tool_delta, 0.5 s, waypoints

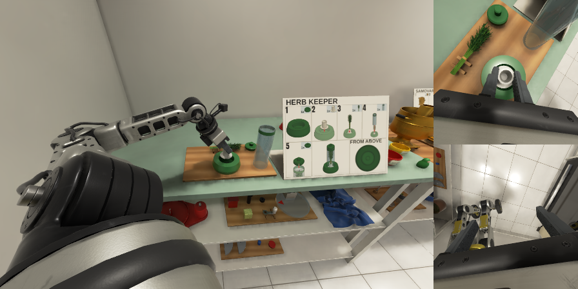R 413 177 -244, 0 100 0, 56 0 -83, 110. L 36 335 489, 49 83 27, 47 0 -88, 27. Base. Head 56 33. Camera 431, 0 55 84, 100 0 0

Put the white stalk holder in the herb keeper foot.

R500500500 L497503506500500500473 B500500500
